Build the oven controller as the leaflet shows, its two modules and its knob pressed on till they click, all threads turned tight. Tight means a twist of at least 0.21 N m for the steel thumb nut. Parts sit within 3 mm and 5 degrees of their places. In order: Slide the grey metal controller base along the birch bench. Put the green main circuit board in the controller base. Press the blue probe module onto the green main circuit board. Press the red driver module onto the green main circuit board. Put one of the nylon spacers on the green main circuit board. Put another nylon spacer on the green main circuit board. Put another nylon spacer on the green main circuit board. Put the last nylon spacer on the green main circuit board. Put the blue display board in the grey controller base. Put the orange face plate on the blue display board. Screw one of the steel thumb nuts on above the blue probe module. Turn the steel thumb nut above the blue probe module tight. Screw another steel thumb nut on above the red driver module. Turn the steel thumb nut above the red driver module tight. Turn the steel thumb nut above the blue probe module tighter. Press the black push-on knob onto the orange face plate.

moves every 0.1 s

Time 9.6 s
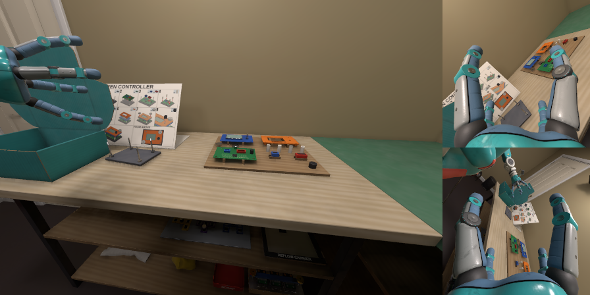C522 R552493262410507544541477588126t500427623i572500623m500572623r428500623e639471181 L433496329565507575575483436126t500573623i573500623m500427623r427500623e352477236 E524522

R500499500 L500499500
R500497500 L500496500
R500491499e500490500 L500491499e500493500
R500483499e499481500 L500483499e500486499
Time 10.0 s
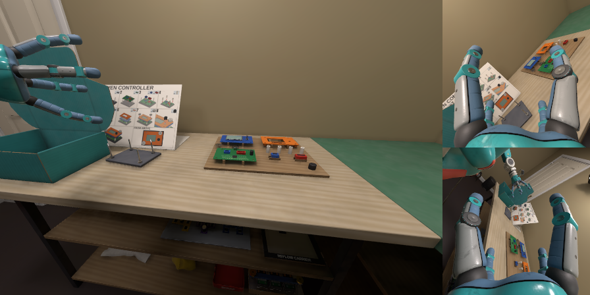C523 R552493262410507544541477588126t500427623i572500623m500572623r428500623e639470180 L433496329565507575575483436126t500573623i573500623m500427623r427500623e352477236 E524523

R499476499e499476500 L499477499e499479501
R499475500e499476500 L499476500e498475502
R500476500e499477500 L500476500e499476502
R501479500e499479500 L500478500e499480501
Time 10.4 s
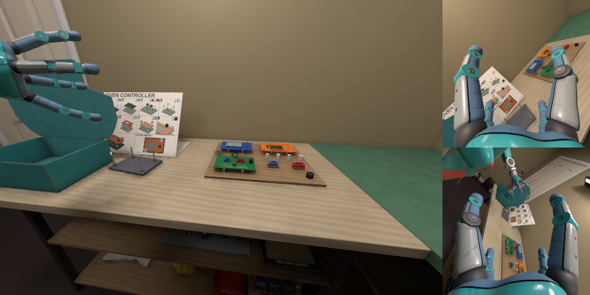C522 R552491262410507544541477588126t500427623i572500623m500572623r428500623e639469181 L433494329565507575575483436126t500573623i573500623m500427623r427500623e351476237 E524522

R500483500e500483500 L500482500e499484501
R500483500e500484500 L500483500e499484501
R500480500e500481500 L500480500e499481501
R500477499e500477500 L500477499e499478501
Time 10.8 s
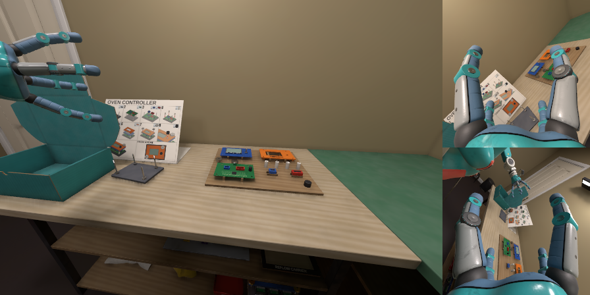C522 R552492262411507544541477588126t500427623i572500623m500572623r428500623e639468181 L433495330565507575575483436126t500573623i573500623m500427623r427500623e351475237 E524522

R500477499e500476501 L500477499e499477501
R500481500e500479501 L500481500e500481501
R500487500e500485502 L500487500e500488501
Re500494501 L500494500
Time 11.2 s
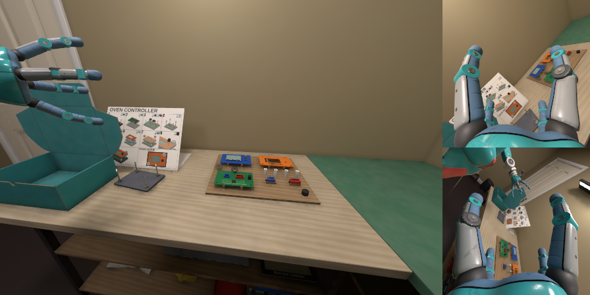C522 R552494262410507544541477588126t500427623i572500623m500572623r428500623e639469181 L433497330565507575575483436126t500573623i573500623m500427623r427500623e351477237 E524522

R500498500
hold
hold
hold
B501500502
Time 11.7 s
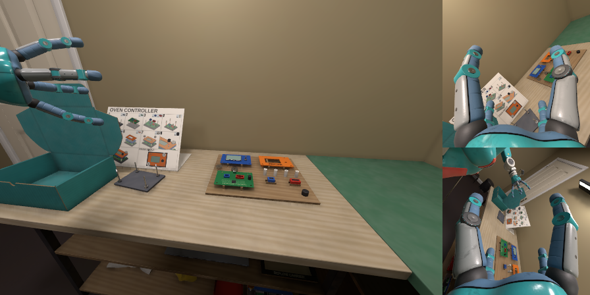C522 R552494262410507544541477588126t500427623i572500623m500572623r428500623e639469181 L433497330565507575575483436126t500573623i573500623m500427623r427500623e351477237 E524522

B507500512
B517500529
R500499503 L500500502 B527501547
R500500504 B532501559
